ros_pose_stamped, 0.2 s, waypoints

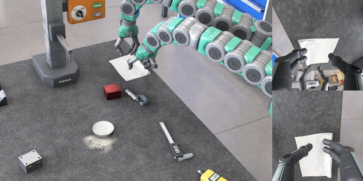R 772 -520 42, 6 -3 -100, -89 -45 -4, 26, tips 0 -22 145, 12 21 146, -12 21 146. L 719 -397 50, 29 -41 -87, 89 45 8, 56, tips 0 37 145, 12 -36 147, -12 -36 147. Camera 776 1209 1115, -3 -80 -60, -100 1 4
right_pose: {position: {x: 0.7723, y: -0.5201, z: 0.0422}, orientation: {x: -0.851, y: 0.524, z: -0.032, w: 0.003}}
right_gripper: {position: 0.0265}
right_thumb: {thumb_x: 0.0000, thumb_y: -0.0222, thumb_z: 0.1450}
right_index: {index_x: 0.0115, index_y: 0.0214, index_z: 0.1464}
right_middle: {middle_x: -0.0115, middle_y: 0.0214, middle_z: 0.1464}
left_pose: {position: {x: 0.7190, y: -0.3968, z: 0.0503}, orientation: {x: 0.513, y: 0.818, z: -0.099, w: 0.239}}
left_gripper: {position: 0.0560}
left_thumb: {thumb_x: 0.0000, thumb_y: 0.0373, thumb_z: 0.1455}
left_index: {index_x: 0.0115, index_y: -0.0356, index_z: 0.1468}
left_middle: {middle_x: -0.0115, middle_y: -0.0362, middle_z: 0.1465}

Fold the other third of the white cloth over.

right_pose: {position: {x: 0.7673, y: -0.5075, z: 0.0662}, orientation: {x: -0.851, y: 0.524, z: -0.029, w: 0.006}}
right_gripper: {position: 0.0262}
right_thumb: {thumb_x: 0.0000, thumb_y: -0.0228, thumb_z: 0.1448}
right_index: {index_x: 0.0115, index_y: 0.0209, index_z: 0.1464}
right_middle: {middle_x: -0.0115, middle_y: 0.0218, middle_z: 0.1461}
left_pose: {position: {x: 0.6994, y: -0.3680, z: 0.0711}, orientation: {x: 0.515, y: 0.823, z: -0.065, w: 0.229}}
left_gripper: {position: 0.0566}
left_thumb: {thumb_x: 0.0000, thumb_y: 0.0378, thumb_z: 0.1457}
left_index: {index_x: 0.0115, index_y: -0.0368, index_z: 0.1461}
left_middle: {middle_x: -0.0115, middle_y: -0.0362, middle_z: 0.1468}
